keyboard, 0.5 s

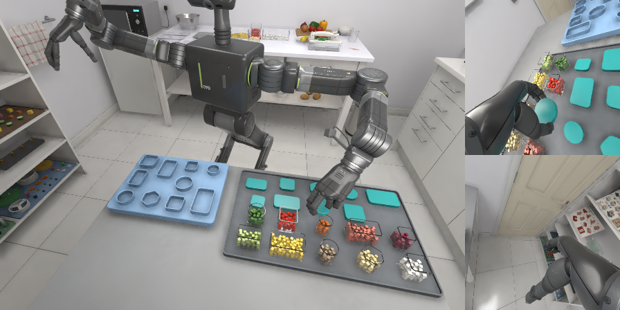R -531 273 801, 0 100 0, -77 0 -63, 96, tips 15 -12 123, 21 106 124, 4 106 125, -13 107 122, -28 104 102. L 260 550 426, 0 100 0, 81 0 59, 52, tips 15 -14 124, 24 -81 125, 7 -81 125, -10 -43 56, -22 -42 51. Base. Camera 644, 0 65 76, 100 0 0

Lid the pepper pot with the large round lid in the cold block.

L> a130 s1 x15 thumb 1 0 -1
